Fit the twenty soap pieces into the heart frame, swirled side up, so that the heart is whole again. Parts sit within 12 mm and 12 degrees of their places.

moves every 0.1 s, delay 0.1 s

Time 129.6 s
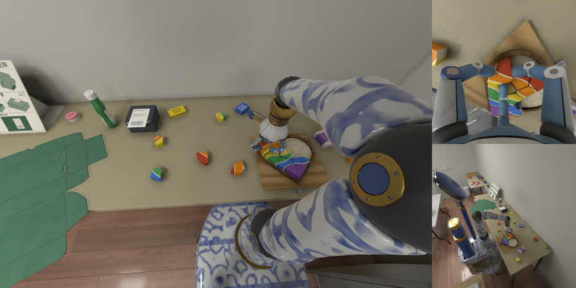C554 R551628338501600503593498535032t500474633i520511633m480511633e544533263

Rt500497500i503502500m498502500
Ri503502500m496503500
Rt500499500i502502500
hold
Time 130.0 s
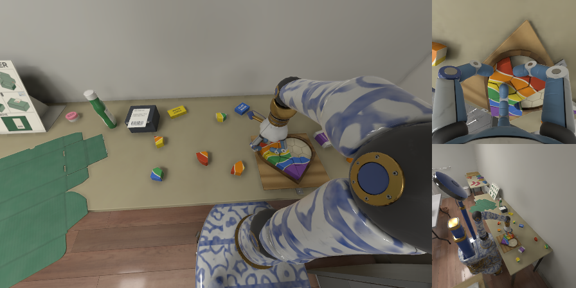C554 R551628338501600503593498535039t500471633i523513633m477513633e544533263

hold
R500492500t500497500i503502500m497502500
R500482501i504502500
R502472504499500501500
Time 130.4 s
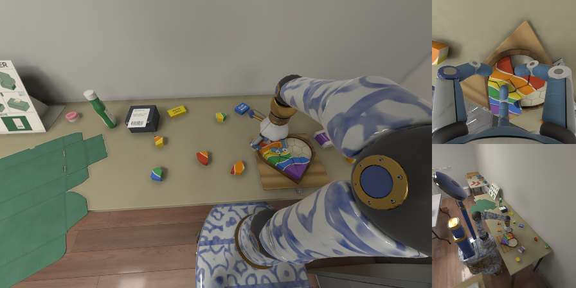C554 R551624339501600504593498535045t500469633i526515633m474515633e545533262

R503467508
R506471514498500500500
R509478518498500500500
R509487518
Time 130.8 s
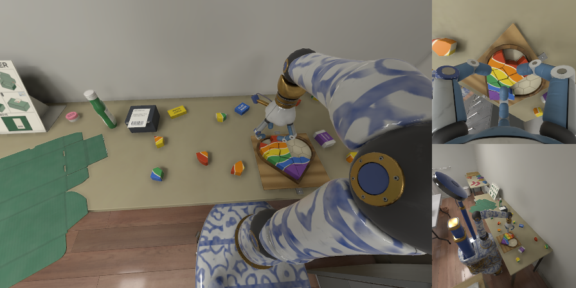C554 R554611344500600501594499535047t500468633i528516633m473516633e543532265

R507494513499500500500
R503498507
R501499502
hold
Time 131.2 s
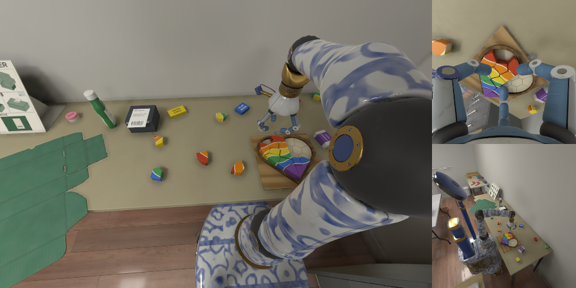C554 R556610347500600500594500535047t500468633i528516633m473516633e542532270

hold
B500499500
B503491500
B507477500
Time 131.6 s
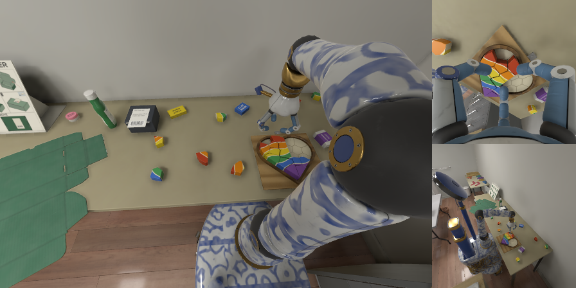C554 R556610347500600500594499535047t500468633i528516633m473516633e543532270

B511466500
B512465500
B509473500
hold
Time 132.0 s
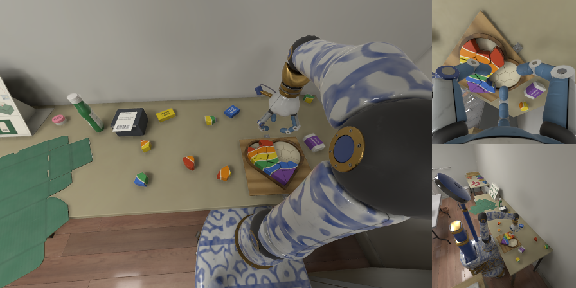C554 R556610347500600500594500535047t500468633i528516633m473516633e542533269

hold
hold
hold
hold
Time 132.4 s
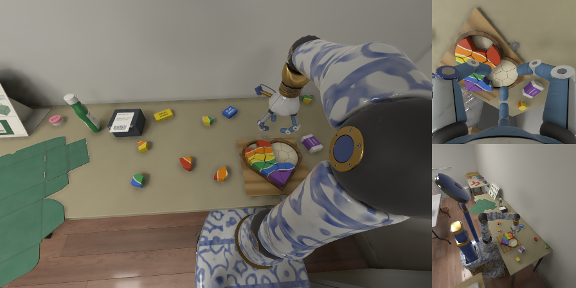C554 R556610347500600500594500535047t500468633i528516633m473516633e542532270

hold
R504502508
R509504517
R516506529500501500500
R521508538
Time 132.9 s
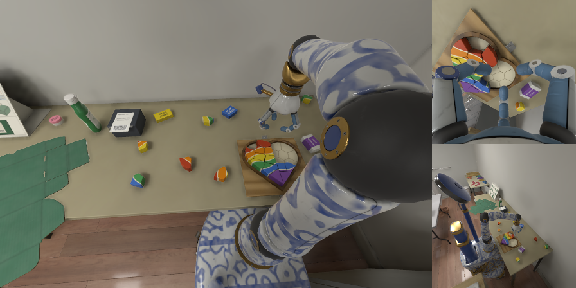C554 R558611352500600500594500535047t500468633i528516633m473516633e540533279

R525511547501502499500
R528512551501502499500
R529512552501502500500
R529513552
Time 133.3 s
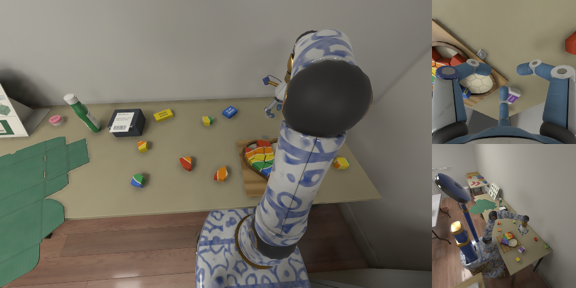C554 R570615373500600499595500532047t500468633i528516633m473516633e538541304

R527513551501501499500
R525513548501502499500
R522512541
R519510534
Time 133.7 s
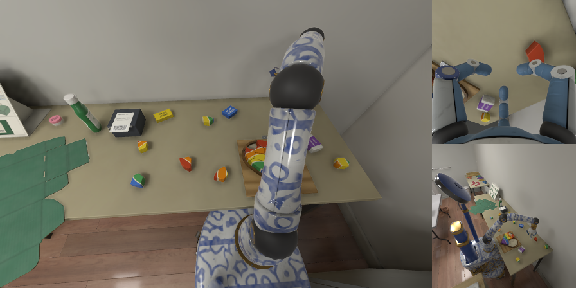C554 R582620394500600499595500530047t500468633i528516633m473516633e545557325

R512506524
R508505515
R504502507
hold
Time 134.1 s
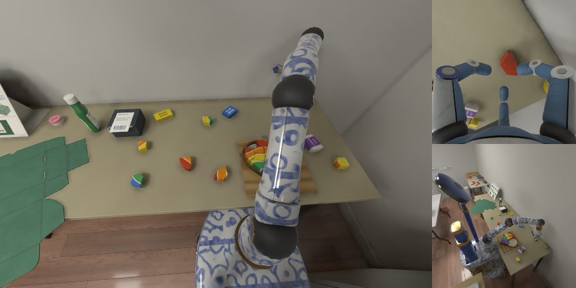C554 R587623404501600500596500529047t500468633i528516633m473516633e550566332

hold
hold
R502507501500502500500
R503515501
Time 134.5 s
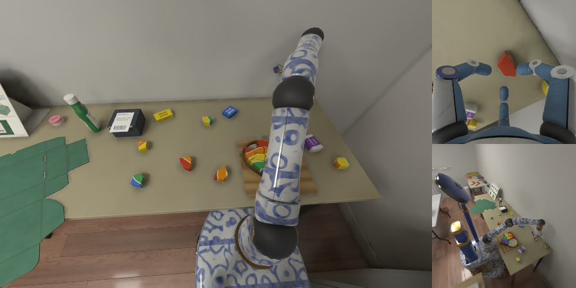C554 R587623404501600500596499529047t500468633i528516633m473516633e550566332

R502516500500501500500
R500512500t500502500i498499500m503498500
R500508500t500504500i496498500m505497500
Ri495498500
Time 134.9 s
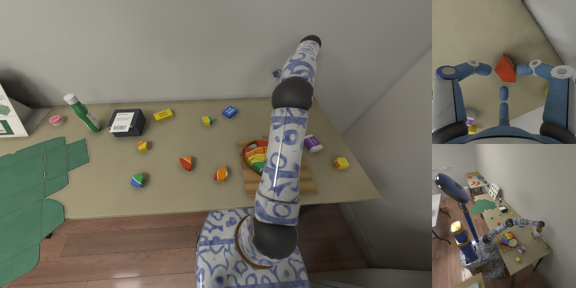C554 R588630404501600500596499528045t500469633i527515633m474515633e550566333

Rt500503500i495498500m505497500
R500500500t500506500i496497500m505497500
Ri496497500m505497500
Ri496497500m502499500
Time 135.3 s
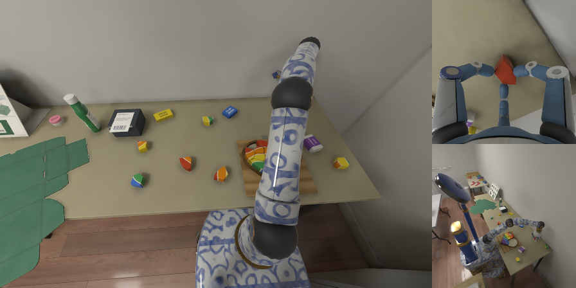C554 R588630404501600500596499528033t500475633i522513633m480512633e550566333

Rt500501498i496497497m505497496
Rt500502498i495497497m506497496
hold
hold
